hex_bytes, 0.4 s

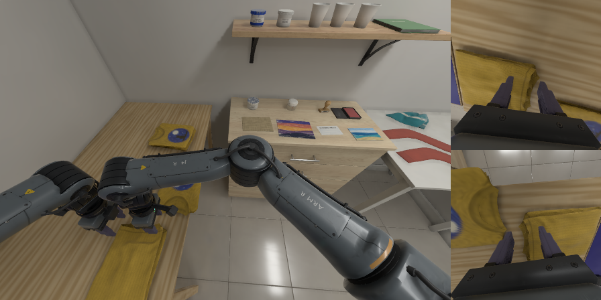R -252 579 150, -8 99 -8, 4 -8 -100, 52. L -394 584 143, -1 99 -12, 6 12 99, 51. Base. Head -30 50. Camera 671, 0 76 64, 100 0 0

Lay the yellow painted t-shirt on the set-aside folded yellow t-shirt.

7F28428AC7AF8728AE72780C82F87F8197FA80174B800800800800800
